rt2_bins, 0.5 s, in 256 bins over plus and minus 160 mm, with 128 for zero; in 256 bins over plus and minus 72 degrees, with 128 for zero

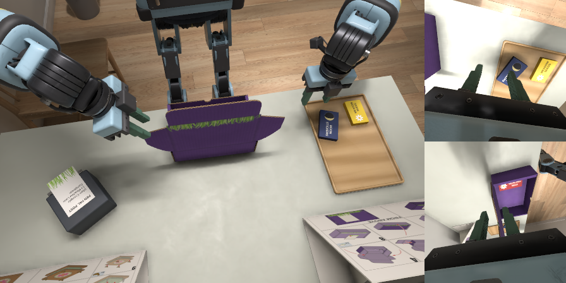R 502 -159 231, 0 43 -91, -100 1 1, 30. L 429 294 113, -1 -2 -100, 2 100 -2, 51. Base. Camera 820 -48 784, -42 5 -91, 16 99 -2

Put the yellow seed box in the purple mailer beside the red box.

0 128 128 128 128 128 128 186 138 230 106 128 128 129 137 128 128 128
